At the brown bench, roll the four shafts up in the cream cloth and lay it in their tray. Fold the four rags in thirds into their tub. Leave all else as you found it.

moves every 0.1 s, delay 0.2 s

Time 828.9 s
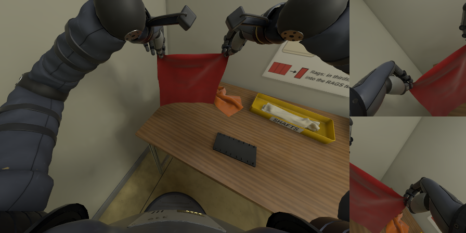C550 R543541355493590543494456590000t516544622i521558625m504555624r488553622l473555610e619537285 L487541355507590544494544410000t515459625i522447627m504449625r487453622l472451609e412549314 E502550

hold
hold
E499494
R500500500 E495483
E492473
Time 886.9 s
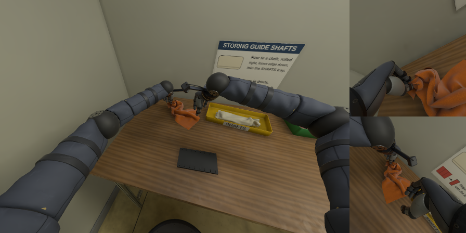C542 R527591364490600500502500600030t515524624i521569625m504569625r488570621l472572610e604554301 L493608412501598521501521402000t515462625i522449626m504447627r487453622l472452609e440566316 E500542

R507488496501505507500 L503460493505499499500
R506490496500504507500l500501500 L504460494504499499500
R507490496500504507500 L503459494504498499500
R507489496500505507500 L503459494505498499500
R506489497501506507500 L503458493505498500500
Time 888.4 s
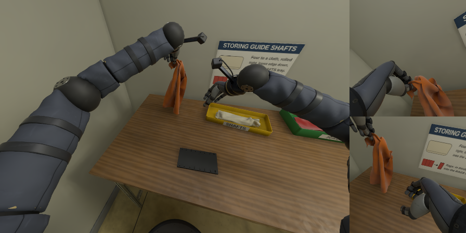C542 R535574360452586517532500595033t514523624i521571625m504571625r487572622l472574610e618556288 L498540403499586550511550414000t515462625i522449626m504447627r487453622l472452609e438537315 E500542

R502493499503505506500 L501463496506498500500
R503493499503504506500 L502465496506498500500
R502494498503504506500 L502466497506498501500
R502494499503505506500 L502467497506498501500
R501495499503505506500 L502467497506498501500e509482493
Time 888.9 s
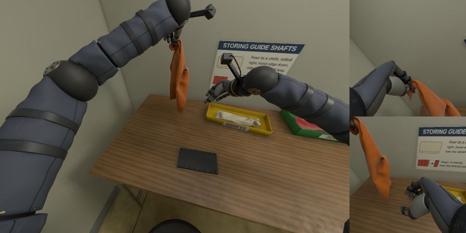C542 R536570360444579526541499591033t514523624i521571625m504571625r488572622l472574610e621557285 L500520401497580560515560421000t515462625i522449626m504447627r487453622l472452609e442528313 E500542

R501495499503505506500 L501467497506498501500
R501495499503504506500 L500467497506498501500
R502494499503504506500 L501468496505498500500
R502495499503504505500e504499495 L501471497505498500500
R501497500502503503500 L501482498
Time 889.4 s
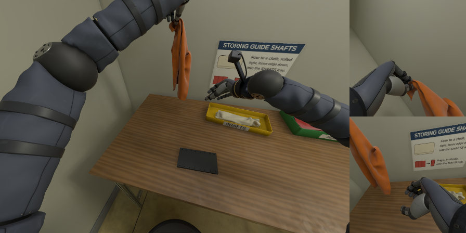C542 R537566360438570535549500587033t514523624i521571625m504571625r488572622l472574610e622559283 L500502400493573568516568428000t515463625i522449626m504447627r487453622l472452609e448520309 E500542

R500499500 L500493499
L499499500501500500500
hold
hold
L500500500
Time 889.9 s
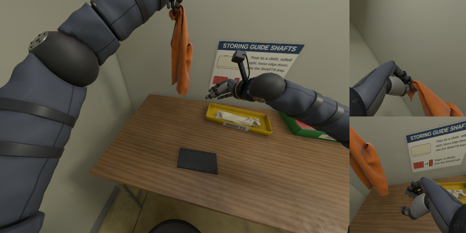C542 R537566360437567539552499586033t514523624i521571625m504571625r488572622l472574610e623558282 L500495399492570571517571431000t515463625i522449626m504448627r487453622l472452609e449518308 E500542

hold
R499500500
hold
hold
R500500499
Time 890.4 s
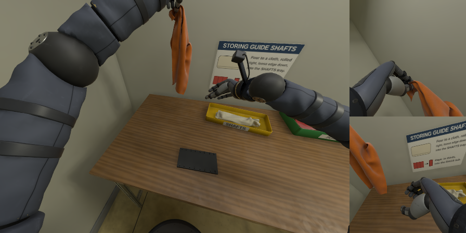C542 R537566360437567539552499586033t514523624i521571625m504571625r487572622l472574610e622558282 L500496400492570571517571432000t515463625i522449626m504448627r487453622l472452609e449518308 E500542

hold
hold
hold
E500488
E500465
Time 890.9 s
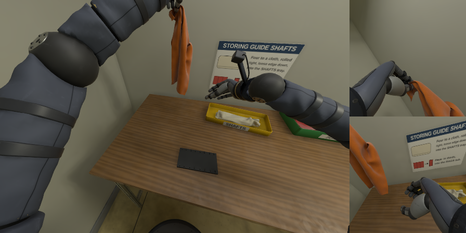C542 R537566360437567539552499586033t514523624i521571625m504571625r487572622l472574610e622558282 L500496400492570571517571432000t515463625i522449626m504448627r487453622l472452609e449518308 E500542

E500442
E500433
E500447
hold
hold
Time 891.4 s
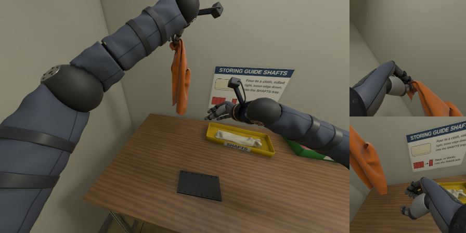C529 R538571358437567539552499585033t514523624i521571625m504571625r488572622l472574610e623563280 L501500398492570571517571431000t515463625i522449626m504448627r487453622l472452609e449523306 E500529

hold
hold
hold
hold
hold
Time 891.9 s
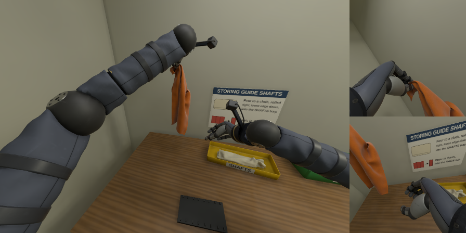C525 R538572357437567539552499585033t514523624i521571625m504571625r488572622l472574610e623565280 L501502398492570571517571431000t515463625i522449626m504448627r487453622l472452609e450524306 E500525

hold
hold
hold
hold
hold
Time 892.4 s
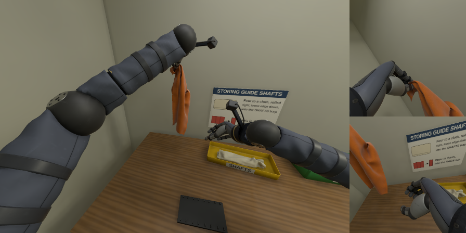C525 R538572357437567539552499585033t514523624i521571625m504571625r488572622l472574610e623565280 L501502398492570571517571431000t515463625i522449626m504448627r487453622l472452609e450524306 E500525

hold
hold
hold
hold
hold
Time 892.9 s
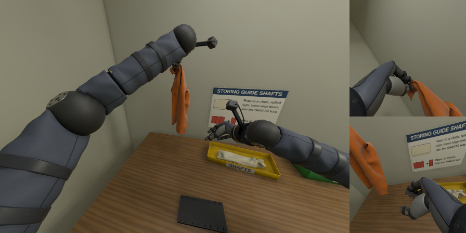C525 R538572357437567539552499585033t514523624i521571625m504571625r487572622l472574610e623565280 L501502398492570571517571431000t515463625i522449626m504448627r487453622l472452609e450524306 E500525

hold
hold
hold
hold
hold
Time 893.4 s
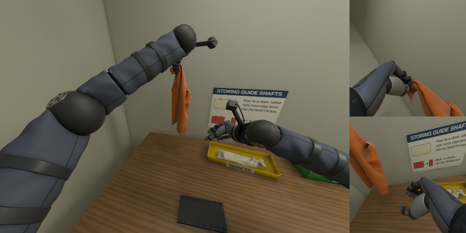C525 R538572357437567539552499585033t514523624i521571625m504571625r488572622l472574610e623565280 L501502398492570571517571431000t515463625i522449626m504448627r487453622l472452609e450524306 E500525

hold
hold
hold
hold
R499506507500497505500
R498513514500493510500
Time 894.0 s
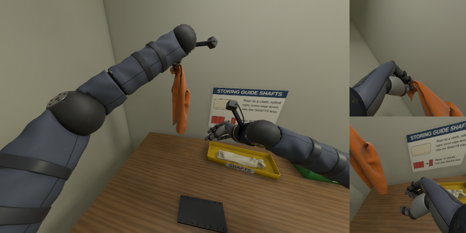C525 R538572357437567539552499585033t514523624i521571625m504571625r488572622l472574610e623565280 L501502398492570571517571431000t515463625i522449626m504448627r487453622l472452609e450524306 E500525

R498516518500491512500
R499515518500492512500
R499515517500492513500
R498515517500492513500
R497515517501492512500
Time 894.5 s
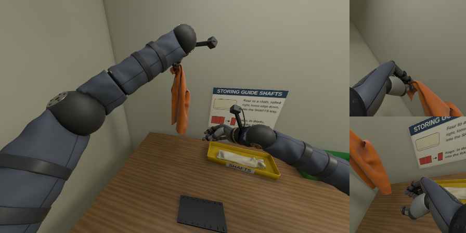C525 R536578364423556531542507591034t514523624i521571625m504571625r488572622l472574610e624570277 L501502398492570571517571431000t515463625i522449626m504448627r487453622l472452609e449524306 E500525

R496515518501492512500
R495515518500492512500
R493514518500492512500
R491512519499493512500
R488511520497493513500
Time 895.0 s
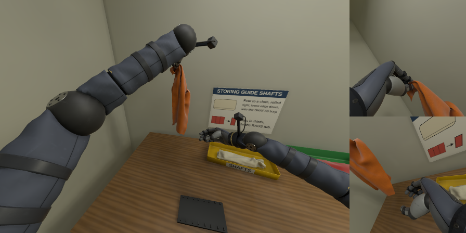C525 R533586373408535516523515596034t514523624i521571625m504571625r488572622l472574610e621578279 L501502398492570571517571431000t515463625i522449626m504448627r487453622l472452609e449524306 E500525

R485510520497493513500
R482510520497494512500
R481510519497494512500
R482508518497494512500
R488505511498496508500
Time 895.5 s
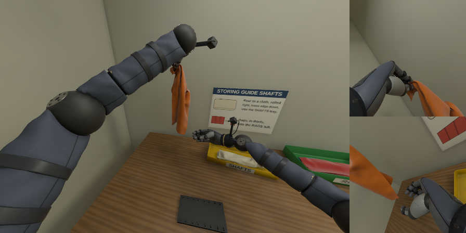C525 R526591384401513503506523597034t514523624i521571625m504571625r488572622l472574610e607591289 L501502398492570571517571431000t515463625i522449626m504448627r487453622l472452609e449524306 E500525

hold
hold
R501500499
hold
hold
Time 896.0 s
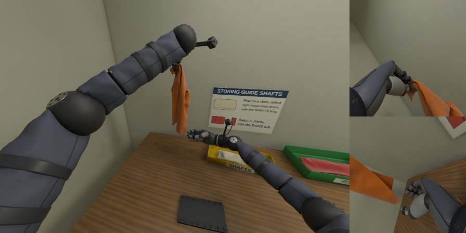C525 R522592388400503498499526597034t514523624i521571625m504571625r488572622l472574610e601595291 L501502398492570571517571431000t515463625i522449626m504448627r487453622l472452609e450524306 E500525

hold
hold
hold
hold
hold
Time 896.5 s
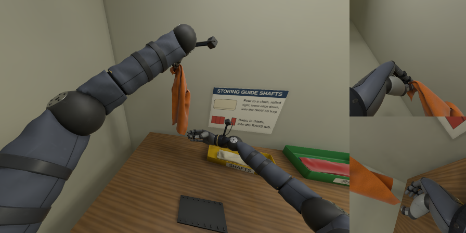C525 R522592388400503498499526597034t514523624i521571625m504571625r488572622l472574610e601595291 L501502398492570571517571431000t515463625i522449626m504448627r487453622l472452609e450524306 E500525

hold
hold
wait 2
R492498500
R484497500e497494506
R480496499
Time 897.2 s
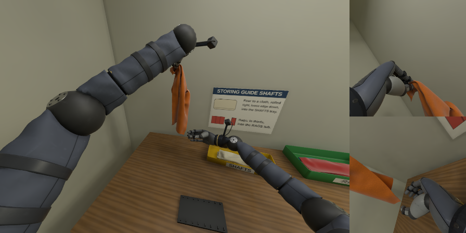C525 R522592388400504498499526597034t514523624i521571625m504571625r488572622l472574610e601595292 L501502398492570571517571431000t515463625i522449626m504448627r487453622l472452609e450524306 E500525

R482496499
R489498500
R496499500
hold
Rt501504500i500496500m500496500r500496500l500496500
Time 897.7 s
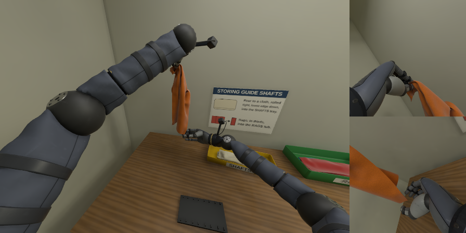C525 R514591388400504498499526597034t514523624i521571625m504571625r488572622l472574610e599593294 L501502398492570571517571431000t515463625i522449626m504448627r487453622l472452609e450524306 E500525

Rt501505500i500495500m500495500r500495500
Ri500495500m500495500r500495500l500495500
Rt500503500i500498500m500499500
Rt500501500i500499500m500499500
Rt500504499i500497499m500499499
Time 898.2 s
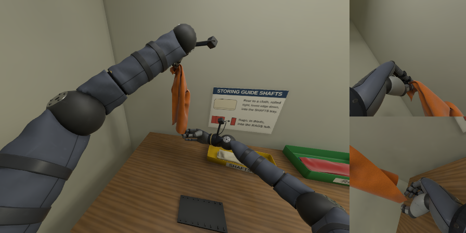C525 R514591387400504498499526597024t515527624i521566625m504566625r488566622l472569610e599593294 L501502398492570571517571431000t515463625i522449626m504448627r487453622l472452609e450524306 E500525

Rt500502500i500497500m500497500r500497500l500496500
Rt500504500i500496500m500495500r500495500l500494500
Ri500497501r500495500
Rt500501500i500499500m500499500
Rt500504499i500497499m500499500
Rt500502500i500498500m500498500
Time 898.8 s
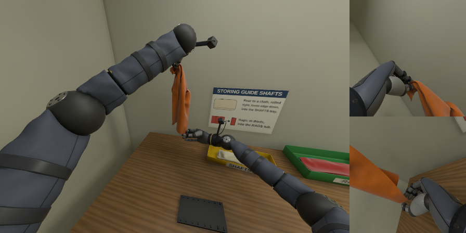C525 R514591387400504498499526597014t515532624i521561626m504561625r488561622l472563610e599593294 L501502398492570571517571431000t515463625i522449626m504448627r487453622l472452609e450524306 E500525

Rt500503500i500497500m500499500
Rt500507498i500495499m500498499
Rt499500500i500499500m500499500r500496500l500496500
Rt500503499i500498499m500498500r500494500l500494500
Rt500500502i500497501m500496501l501494500
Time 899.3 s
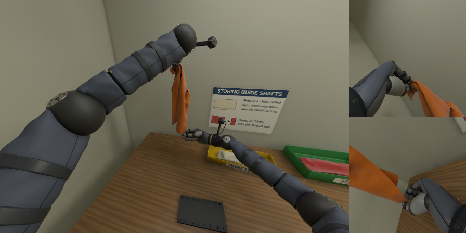C525 R514591387400504498499526597006t515538623i521557625m504560625r488560622l472562610e599593294 L501502398492570571517571431000t515463625i522449626m504448627r487453622l472452609e450524306 E500525

Rt500501501m500496500r500495500l501494500
Rt500501501i500496500m500495500r500496500
Rt500504500i500496500m500495500
Rt500505500i500495499m500495500r500495500l500495499
Rt500505500i500494499m500495500r500495500
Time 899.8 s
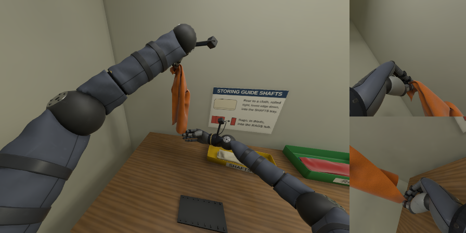C525 R514591387400504498499526597000t515538625i521553626m504553625r488552622l473553610e599593294 L501502398492570571517571431000t515463625i522449626m504448627r487453622l472452609e450524306 E500525

Rt500507499i500494498m500495499
Rt500508499m500496500l500499500
Rt501506498m500499499
Rt502511496i498492497m500499499
Rt502516494i498489496m500497498
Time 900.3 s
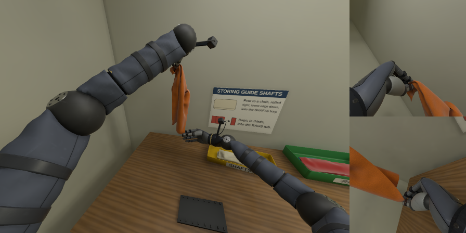C525 R514591387400504498499526597000t514540626i522552626m504548625r487547622l472549609e599593294 L501502398492570571517571431000t515463625i522449626m504448627r487453622l472452609e450524306 E500525

Rt503518493i498489496
hold
Rm501498499
hold
hold
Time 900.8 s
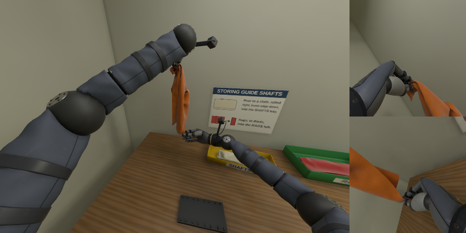C525 R514591387400504498499526597000t513543624i522552626m503547625r488547622l472549609e599593294 L501502398492570571517571431000t515463625i522449626m504448627r487453622l472452609e450524306 E500525

hold
hold
hold
hold
hold
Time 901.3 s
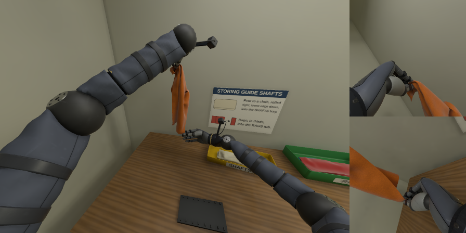C525 R514591387400504498499526597000t514543624i522552626m504548625r488547622l472549609e599593294 L501502398492570571517571431000t515463625i522449626m504448627r487453622l472452609e450524306 E500525

hold
hold
R508487496503501495500 L497509499499501500500
R515474493506501490500 L494517498498503500500
R518468491507501487500 L492521498497504500500
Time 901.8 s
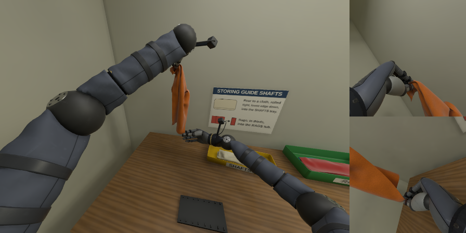C525 R515589387400506499500524597000t514543624i522552626m504548625r487547622l472549609e601591294 L501503397493571570516571431000t515463625i522449626m504448627r487453622l472452609e448525306 E500525

R516470490507500487500 L493521498497504500500
R517469491508501487500 L494520498497504500500e481510503
R517469491508501487500 L496520498497505500500e482509503
R518468490507502487500 L496519497497505501500e484509503
R517469489507503486500 L497519497497504501500e486510502
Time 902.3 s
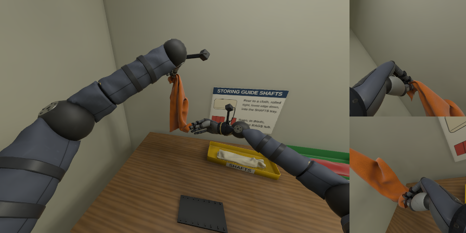C525 R524573382404529503506510599000t514544624i522552626m504548625r488547622l472549609e612575290 L498514396498574567510567427000t515463625i522449626m504448627r487453622l472452609e438531309 E500525

R517469489508504485500 L498519496497504501500
R517469489508504485500 L499519496496505501500
R518468489507504486500 L500518496496505501500
R518469489507504486500 L500517496496505501500
R517469489508504485500e506477492 L500518496496504502500
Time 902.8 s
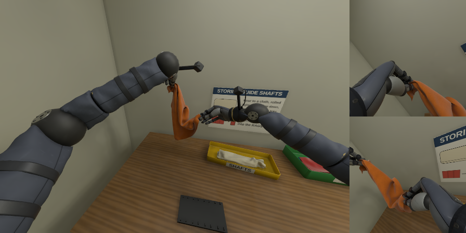C525 R534558377416552515514494599000t514544624i522552626m504548625r488547622l472549609e618562285 L497525394502578563503563422000t515463625i522449626m504448627r487453622l472452609e431537310 E500525

R517469489508504485500t503514495e506477491 L499518496497504502500
R517469489508504485500 L500518496497505501500
R516472489507504486500 L499517497497504501500
R510482493504503492500 L500511498
R503493498501501497500 L500504499499501500500
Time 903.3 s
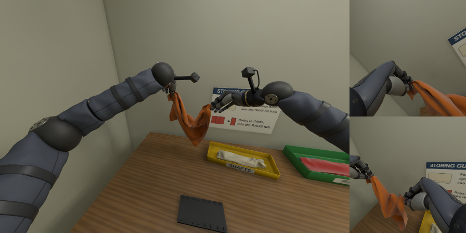C525 R544542372434569530518475595000t513544624i522552626m504549625r488547622l472549609e621552281 L497535392504581558495558419000t515462625i522449626m504448627r487453622l472452609e427542311 E500525

hold
hold
hold
hold
R499500499
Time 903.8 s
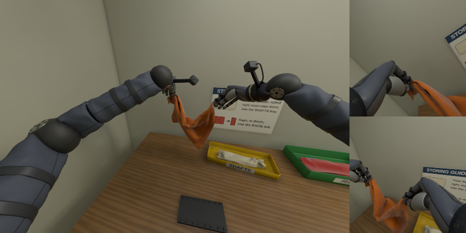C525 R545541371437571531518474595000t513544624i522552626m504549625r488547622l472549609e621551281 L497536392505582557494557418000t515462625i522449626m504448627r487453622l472452609e426542311 E500525

L500499499
hold
hold
L499500500
hold
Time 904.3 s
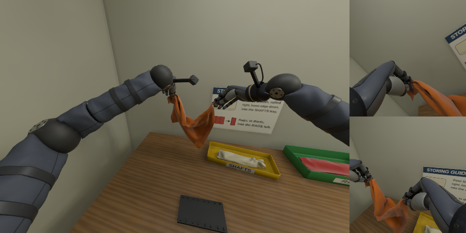C525 R545541371437571531518474595000t513544624i522552626m504549625r488547622l472549609e621551281 L497536392505582557494557418000t515462625i522449626m504448627r487453622l472452609e426542311 E500525

hold
hold
hold
hold
hold
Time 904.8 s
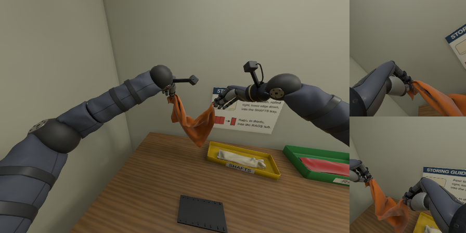C525 R545541371437571531518474595000t513544624i522552626m504549625r488547622l472549609e621551281 L497536392505582557494557418000t515462625i522449626m504448627r487453622l472452609e426542311 E500525

hold
hold
hold
hold
hold
